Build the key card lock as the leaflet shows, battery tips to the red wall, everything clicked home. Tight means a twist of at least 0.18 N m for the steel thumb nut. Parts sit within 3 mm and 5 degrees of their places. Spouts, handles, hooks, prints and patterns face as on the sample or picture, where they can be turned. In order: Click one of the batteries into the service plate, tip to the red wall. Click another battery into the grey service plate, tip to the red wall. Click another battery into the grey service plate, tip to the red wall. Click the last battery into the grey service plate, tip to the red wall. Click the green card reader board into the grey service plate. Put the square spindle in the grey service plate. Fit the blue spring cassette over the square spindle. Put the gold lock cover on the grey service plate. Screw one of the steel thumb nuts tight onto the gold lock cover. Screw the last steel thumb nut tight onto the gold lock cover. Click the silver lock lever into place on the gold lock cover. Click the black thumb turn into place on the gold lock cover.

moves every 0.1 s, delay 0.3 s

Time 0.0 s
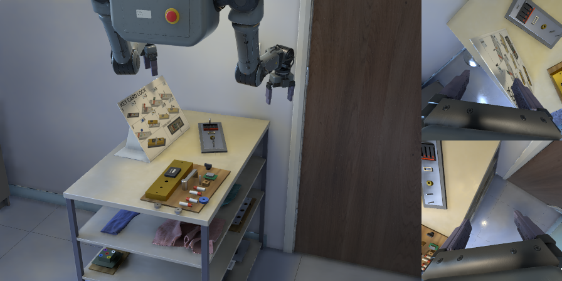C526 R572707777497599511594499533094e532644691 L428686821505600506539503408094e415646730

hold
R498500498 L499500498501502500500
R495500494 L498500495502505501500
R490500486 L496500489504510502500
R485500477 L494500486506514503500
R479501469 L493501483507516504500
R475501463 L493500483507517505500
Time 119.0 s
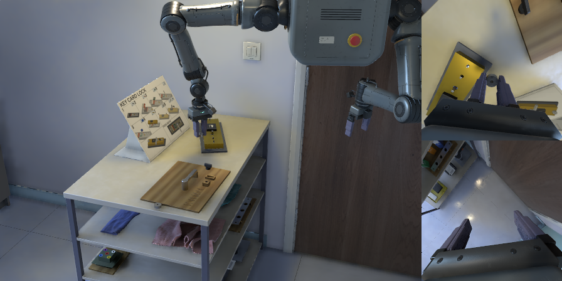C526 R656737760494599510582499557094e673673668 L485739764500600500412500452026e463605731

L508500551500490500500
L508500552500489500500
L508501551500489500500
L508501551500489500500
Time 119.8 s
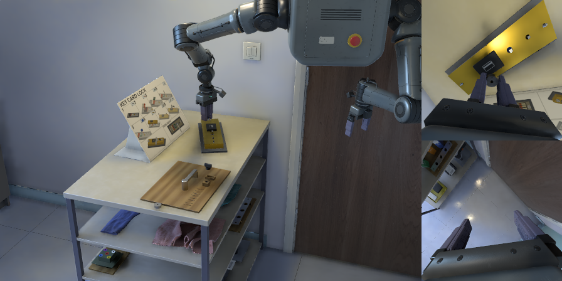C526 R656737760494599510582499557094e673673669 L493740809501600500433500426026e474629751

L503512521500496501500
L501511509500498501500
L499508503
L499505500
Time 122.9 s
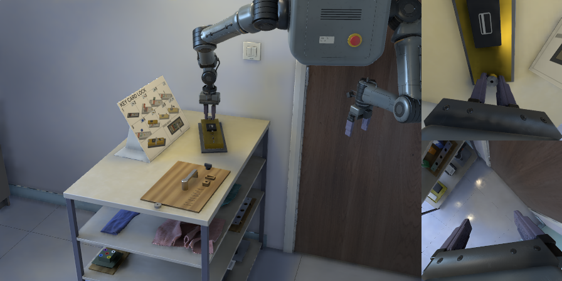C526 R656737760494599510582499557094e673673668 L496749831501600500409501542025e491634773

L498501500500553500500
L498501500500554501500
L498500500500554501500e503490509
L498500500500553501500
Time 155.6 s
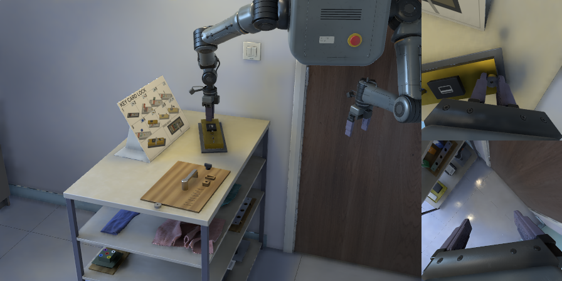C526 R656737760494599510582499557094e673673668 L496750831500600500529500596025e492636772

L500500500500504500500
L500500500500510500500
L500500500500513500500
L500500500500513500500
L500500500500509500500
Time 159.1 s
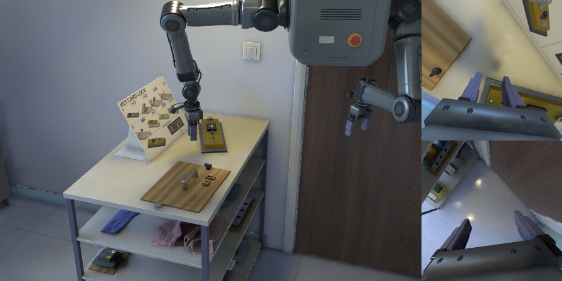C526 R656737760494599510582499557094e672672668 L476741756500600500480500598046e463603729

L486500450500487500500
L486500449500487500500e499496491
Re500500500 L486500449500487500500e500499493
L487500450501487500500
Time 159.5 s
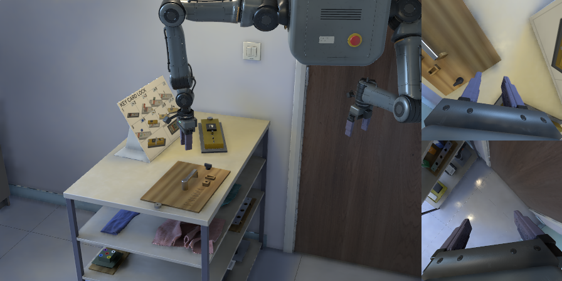C526 R656737760494599510582499557094e673672668 L470741734500600500460500592046e462597726

L488500448500487500500
L487500449500487500500
L486500449500486500500
L487500449500486500500
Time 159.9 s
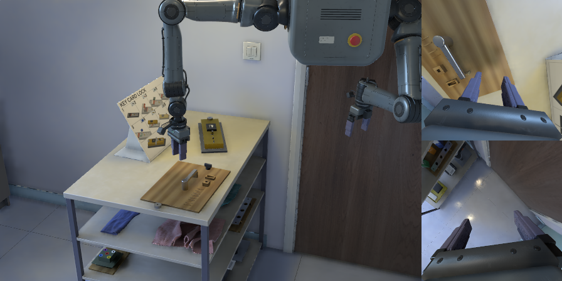C526 R656737760494599510582499557094e672673668 L463741711500600500442500582046e462596724

L487500450500487500500
L487501450500487500500
L486501450500487500500
L486502449500487500500e507534482
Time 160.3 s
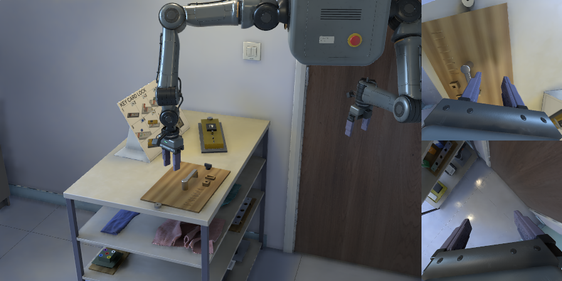C526 R656737760494599510582499557094e673672668 L457741688500600500426500568046e462603723

L487507450500487500500e510536473
L488512452500488500500
L491519462500490501500
L493523473500493501500
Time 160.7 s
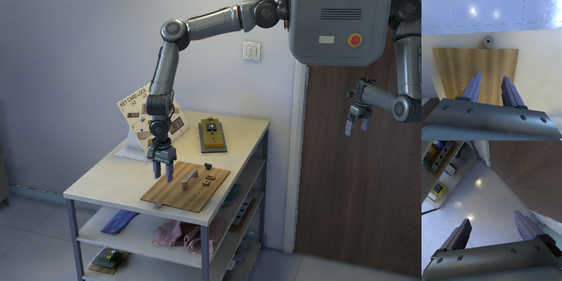C526 R656737761494599510582499557094e672672668 L451742666501600500414501552046e464617718

L496521486500496501500
L498515496
L498509501
L499504500500500500500
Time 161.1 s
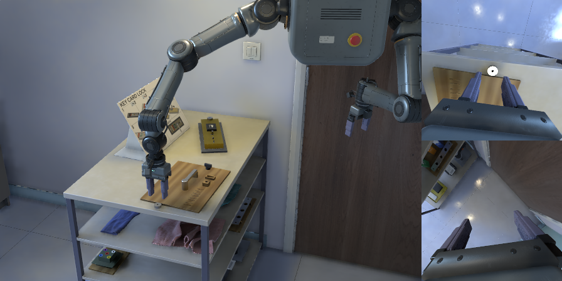C526 R656737760494599510582499557094e672672668 L447750651501600500408501540046e471633704

L499501499
hold
hold
hold
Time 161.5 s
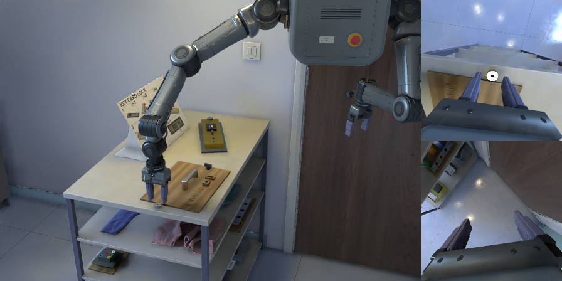C526 R656737760494599510582499557094e672672668 L447754650500600500408500539046e474636700

hold
L500503501
L500507501
L500511500
L500512500
L500510500
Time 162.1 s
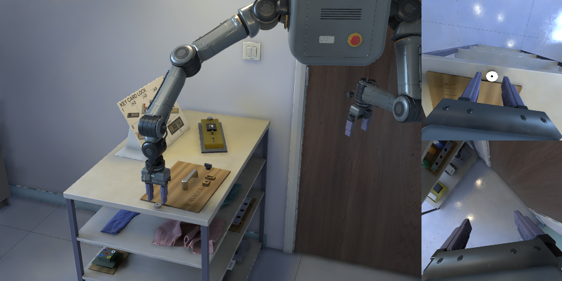C526 R656737760494599510582499557094e672672668 L447754651500600500408500539046e474637700

L500507500
L499504499
hold
L500500500
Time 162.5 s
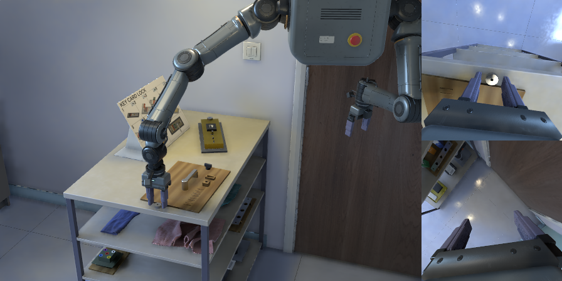C526 R656737760494599510582499557094e672672668 L447759651500600500408500539046e477640697

L500500501500500501478
hold
hold
hold
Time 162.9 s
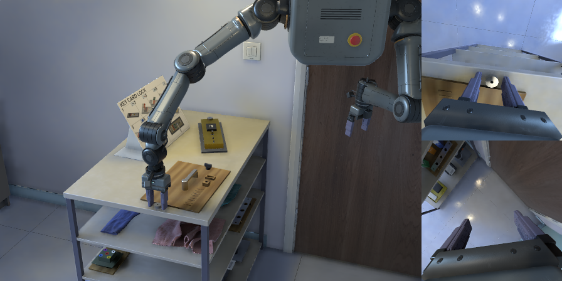C526 R656737760494599510582499557094e672672668 L447760651500600500408500539046e478641696

hold
hold
hold
hold
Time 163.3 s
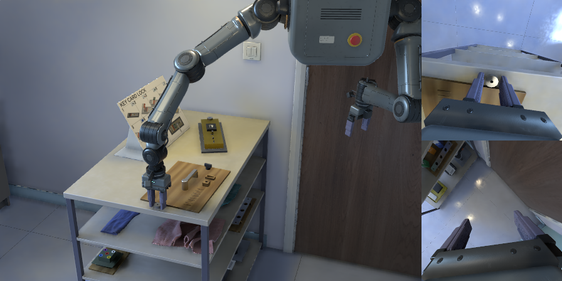C526 R656737760494599510582499557094e672672668 L447760651499600500408500539028e477641697

hold
Le498496498
hold
Le497492496
Le496490494
Le497491494
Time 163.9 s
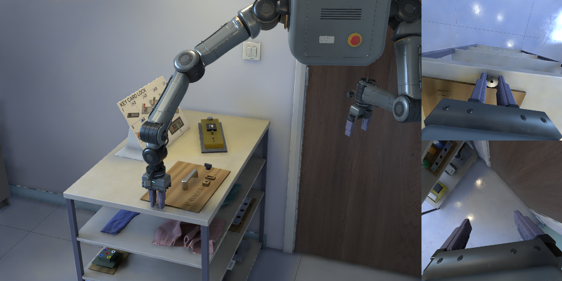C526 R656737760494599510582499557094e672672668 L447760651499600500408499539025e477640697

Le498492495
Le499493494
Le499493494
Le499493494
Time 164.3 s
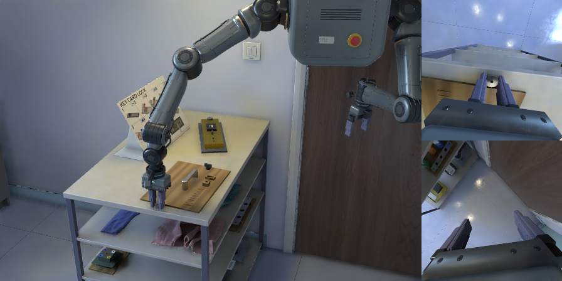C526 R656737760494599510582499557094e673673669 L447760651499600500408499539025e476637694

L500497500
L500491500
L500482502
L502472503500499499500
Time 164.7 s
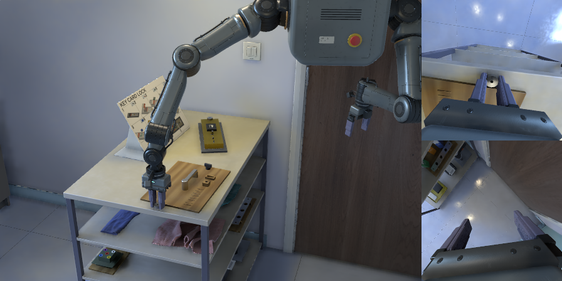C526 R656737760494599510582499557094e673673669 L447760651499600500408499539025e475633692

L505466513500494499500
L510465524500489500500
L515473535500486500500
L518483539500484500500
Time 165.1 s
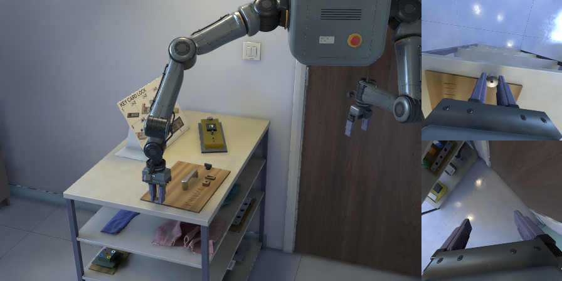C526 R656737760494599510582499557094e673673668 L447752652500600500408500538025e471626696

L519491541500482499500
L519496541500482499500
L519499542501483500500
L519500542500483500500
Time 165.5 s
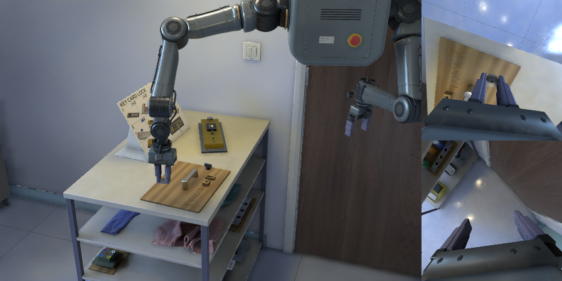C526 R656737760494599510582499557094e673673669 L454740667499600500401499515025e463610715

L519500542500482499500
L518500541500482499500
L518500541500483499500
L518500542500483500500
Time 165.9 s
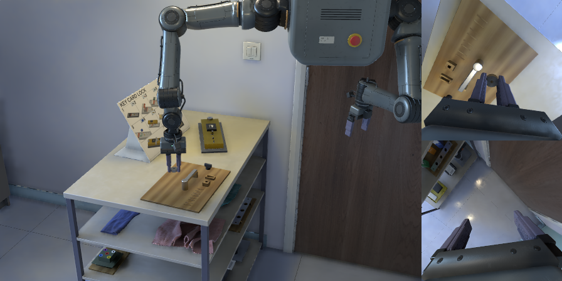C526 R656737760494599510582499557094e673673669 L462739684499600500400499492025e462605723

L518500541500482500500
L519500541500482500500
L518500541500483500500
L518501542500483499500
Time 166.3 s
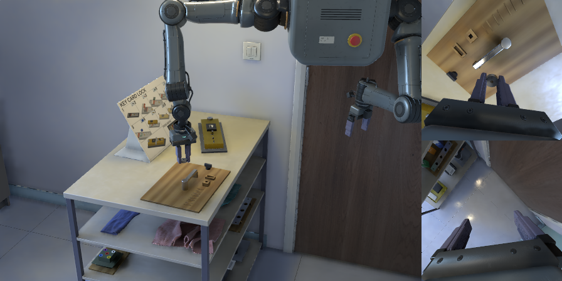C526 R656737760494599510582499557094e673673669 L471739704500600500408500462025e463598731

L518500542500482499500
L519500541500482500500
L518500541500483500500
L519500541500482500500
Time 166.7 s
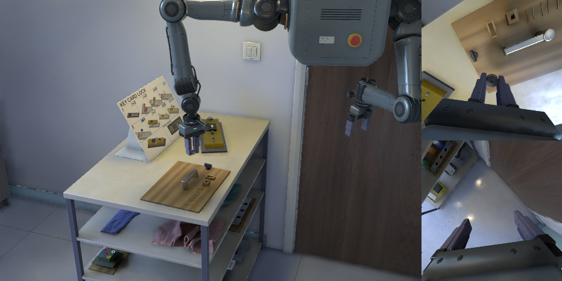C526 R656737760494599510582499557094e673673669 L478739720501600500419500441025e463596733

L518500542500482500500
L519501542500483500500
L514501532500487500500
L508500517500492500500
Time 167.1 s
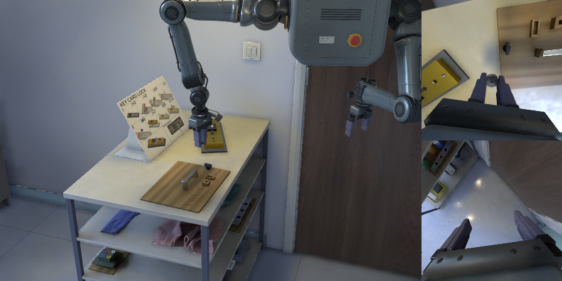C526 R656737760494599510582499557094e673673669 L487739739500600500438500421025e463597733

L503500507500496500500
L502501505500498500500
L502501506500498500500
L503501506500498500500
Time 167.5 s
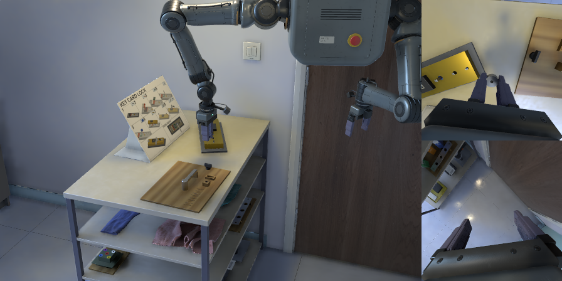C526 R656737760494599510582499557094e673673669 L493739752500600500455500411025e463603731

L503500506500497500500
L506501507
L509503507500499499500e500513493
L506502506500498499500e500514486
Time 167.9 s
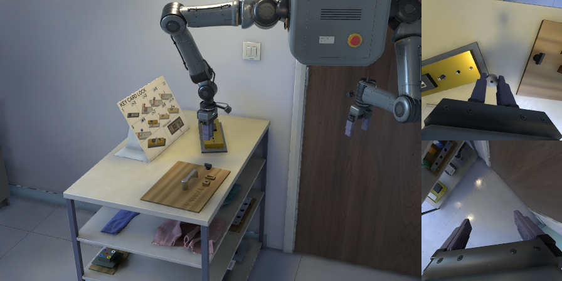C526 R656737760494599510582499557094e673673669 L494740755500600500458500409025e463605730

L498500503500496501500e500512481
L496498506501496501500e501510483
L499499507500497501500e501510489
L502500509500497500500e502512492
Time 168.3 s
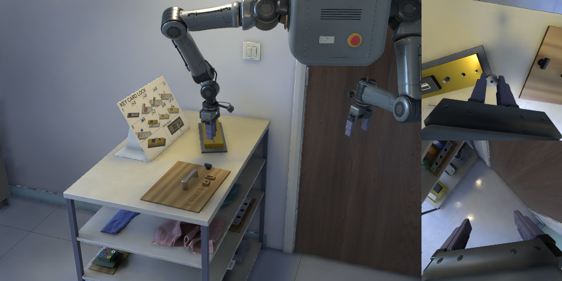C526 R656737760494599510582499557094e673673669 L497741758501600500461501408025e463609728

L506505513500495500500e505526483
L509509522500491500500e514549475
L510511520500491500500e517550478
L507511511e513532488
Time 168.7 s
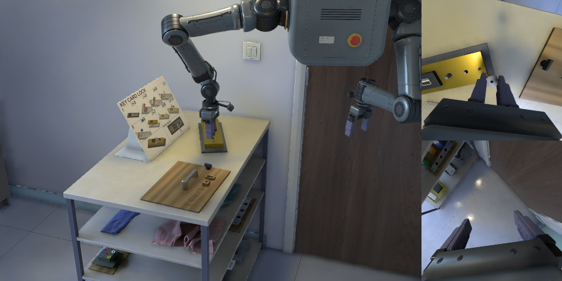C526 R656737760494599510582499557094e673673669 L496740760500600500466500406025e464614722

L502508504e508518493
L500505501e506511494
L500503500500499500500e503506495
hold
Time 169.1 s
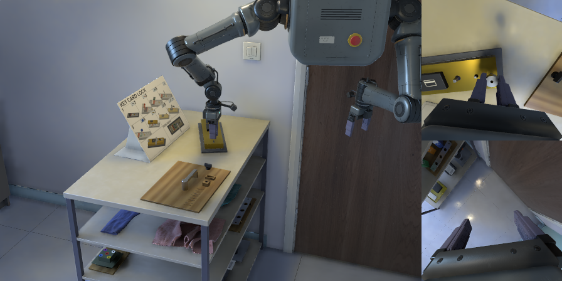C526 R656737760494599510582499557094e673673669 L500745767500600500476500403025e469632713

hold
hold
hold
hold
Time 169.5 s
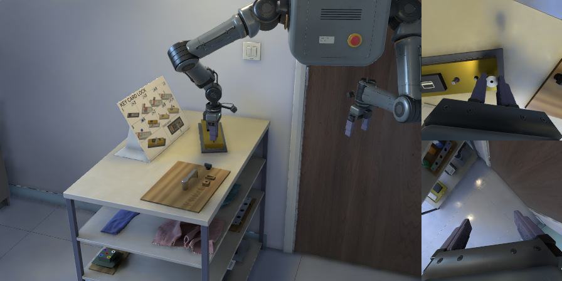C526 R656737760494599510582499557094e673673669 L500746768500600500477500403025e471636712

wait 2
L499501500
L499502500e503505496
L499504500e506509494
L500505500e506510494
L500505500e505508496
L499505500
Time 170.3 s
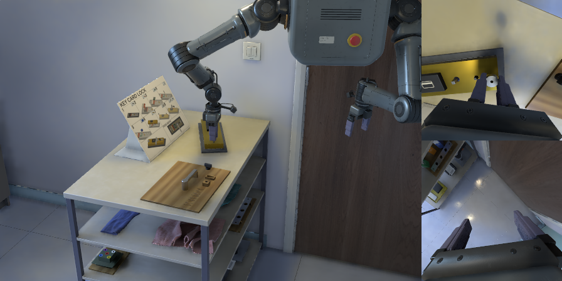C526 R656737760494599510582499557094e673673669 L500747768500600500477500403025e472636711

L500504500
L500502500
hold
hold
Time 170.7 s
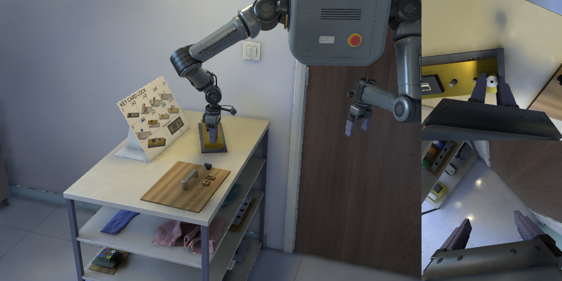C526 R656737760494599510582499557094e673672669 L500749768500600500477500403025e474640709

L500501500500515500500
L500501500500531500500
L500501500500542500500
L500501500500550500500
L500501500500554500500
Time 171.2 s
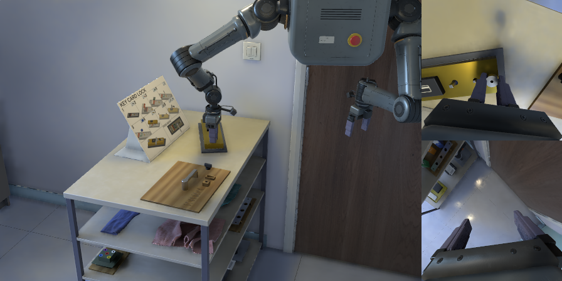C526 R656737760494599510582499557094e672672669 L500749768500600500468500405025e473639710

L500501500500554500500
L499501500500554500500
L499501500500554500500
L499501500500553501500
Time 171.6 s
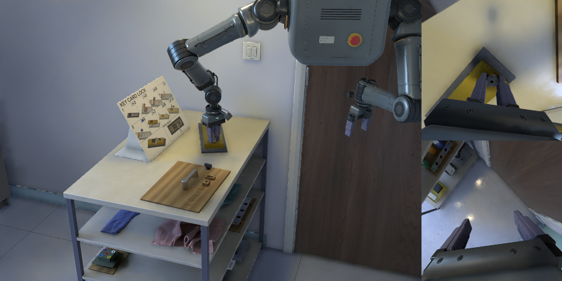C526 R656737760494599510582499557094e673672669 L500749768500600500414500450025e470634716

L499501500501553501500
L499501500500554500500
L499500500500554500500
L499500500500554500500
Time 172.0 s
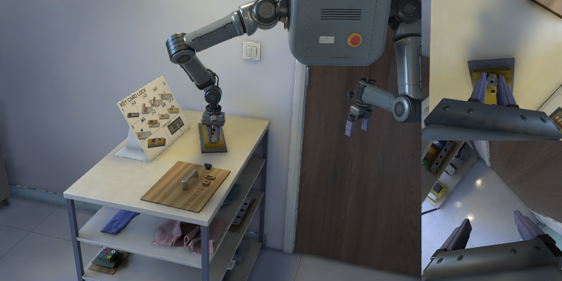C526 R656737760494599510582499557094e673672669 L500750768500600500404500528025e468630721

L499500500500553501500
L499500500500553501500
L499500500500554500500
L499500500500554500500
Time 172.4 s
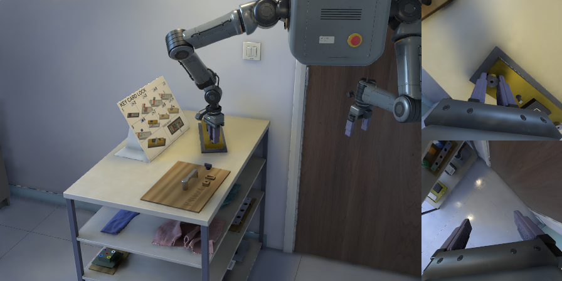C526 R656737760494599510582499557094e673673669 L500750768501600500456501590025e467628724

L499500500500553500500
L499500500500553500500
L499500501500554500500
L499500501500554500500
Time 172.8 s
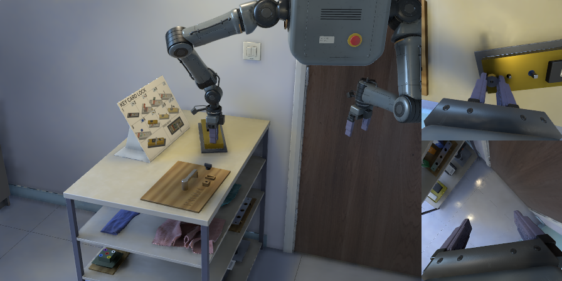C526 R656737760494599510582499557094e673672669 L500750768500600500535500594025e467626726

L499500501501553500500
L499500501501553500500
L499500501500553500500
L500500501500553500500
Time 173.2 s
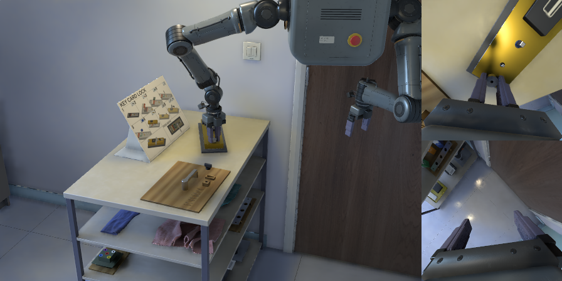C526 R656737760494599510582499557094e673672669 L500750767500600499592500538025e467625728

L500500501500552500500
L500500501500546500500
L500500500500536500508
L500500500500521500500
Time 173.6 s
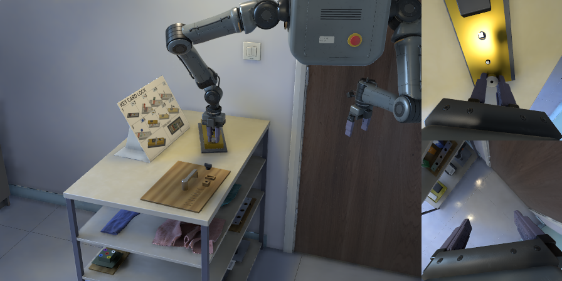C526 R656737760494599510582499557094e673673669 L500750767500600500587500450025e467624730

hold
hold
hold
L500500500
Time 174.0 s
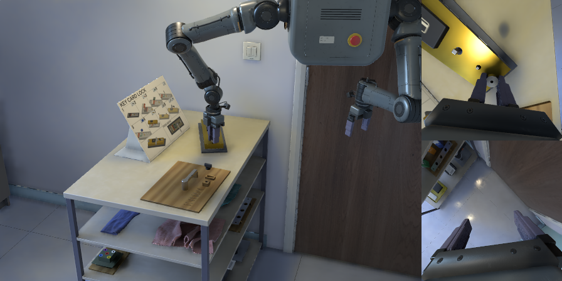C526 R656737760494599510582499557094e673673669 L500750768500600500558500418025e466623730

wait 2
L500500500500485500500
L500500500500469500500
L500500500500457500500
L500500500500450500500
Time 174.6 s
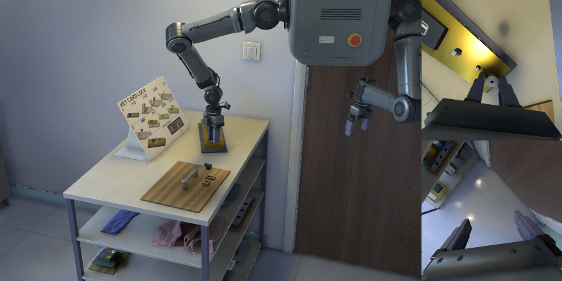C526 R656737760494599510582499557094e673672669 L500750768500600500557500418033e466623730

L500500500501447500500
L500500500501446500500
L500500500500446500500
L500500500500446500500
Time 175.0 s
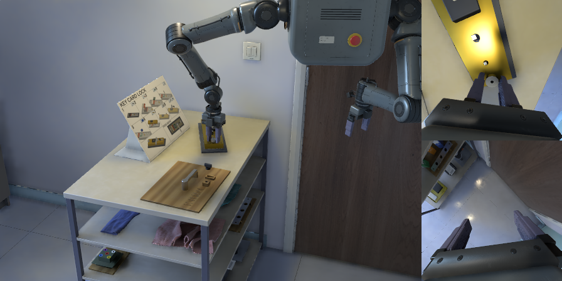C526 R656737760494599510582499557094e673672669 L500750768500600500594500465033e467624730

L500500500500446500500
L500500499500446500500
L500500500500446500500
L500500500500446500500
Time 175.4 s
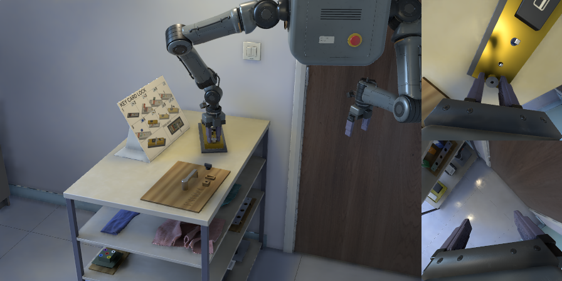C526 R656737760494599510582499557094e673672669 L500750768500600500589500546033e467624728

L500500500500447500500
L500500500500447500500
L500500500500446500500
L500500500500446500500
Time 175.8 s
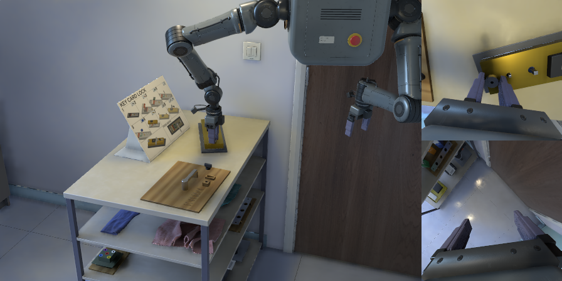C526 R656737760494599510582499557094e673672669 L500750768500600500526500596033e467625727

L500500500500446500500e502507490
L500500500500446500500
L500501499500446500500
L500500501500446500500
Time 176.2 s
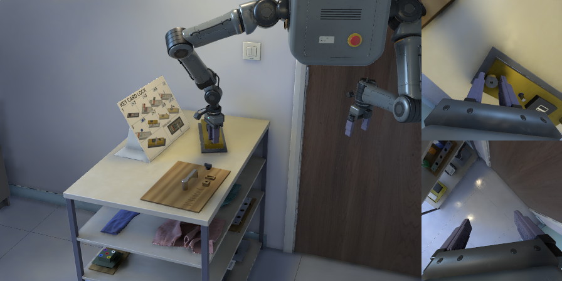C526 R656737760494599510582499557094e673672669 L500750768500600500448500585033e467627725

L500500501500446500500
L500500500500446500500
L500500500500446500500
L500500500500446500500
